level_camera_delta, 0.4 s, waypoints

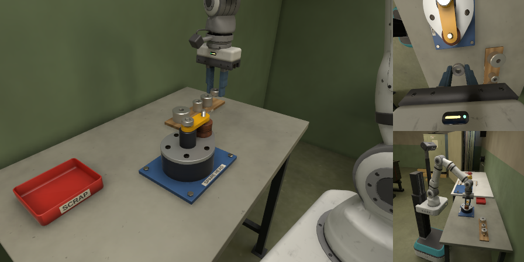R 59 249 638, 0 100 0, -79 0 62, 29. Base. Camera 432, 1 52 86, 100 -2 0

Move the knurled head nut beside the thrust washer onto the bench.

R518575535501592500495 B500500500
